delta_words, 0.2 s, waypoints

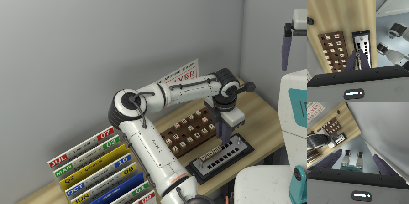R 322 961 902, 0 100 0, 100 0 -10, 128. L 106 1304 935, 0 100 0, 56 0 -83, 16. Camera 2149, -7 76 64, 100 9 0

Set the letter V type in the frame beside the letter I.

R right 0 L right 4 down 8 near 6 tipaway 0 close 16
